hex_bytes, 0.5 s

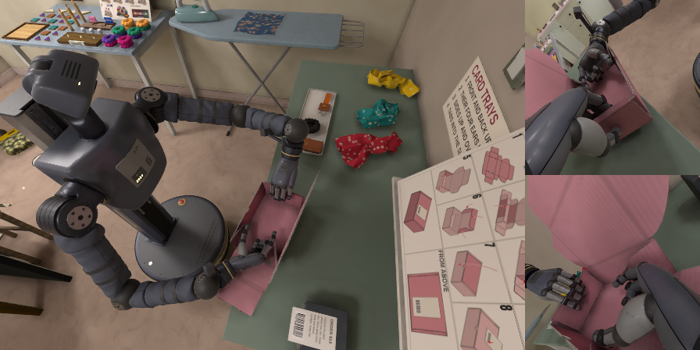R -50 748 287, 28 4 96, 96 1 -28, 49, tips 15 3 125, 15 92 126, 6 44 71, -10 41 63, -21 40 57. L 20 734 432, 4 100 -2, 44 0 90, 11, tips 16 -44 121, 22 -70 125, 4 -70 124, -12 -70 121, -27 -70 109. Base. Camera 1605, -5 83 56, 100 6 0

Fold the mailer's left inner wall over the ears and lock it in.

80080080080080080072C7FF7F37FE8008008008007FF80F80280080C80080080080A81097C800800800FFF7FA7E38018008008008008008007EF7FF804801817801800800800
